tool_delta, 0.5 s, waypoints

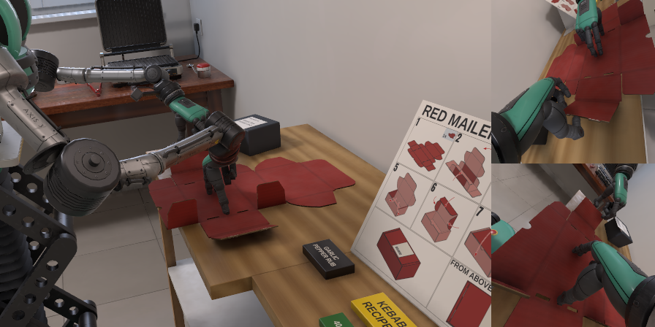R -100 528 1147, 6 100 4, -30 -2 96, 96, tips 15 -10 123, 24 104 125, 5 106 125, -10 40 66, -22 39 59. L -167 492 1397, 10 99 -6, -80 11 59, 28, tips 16 -17 106, 16 -78 108, 6 -44 74, -10 -40 66, -22 -39 60. Base. Camera 543, -3 36 93, 100 8 0

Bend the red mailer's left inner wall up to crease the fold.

R501500510501501500489t500505501i499499500m500500501r500500500l500500499 L511486498501501499499t504499499i500500501m500500500r500500500l500500500 B500500500
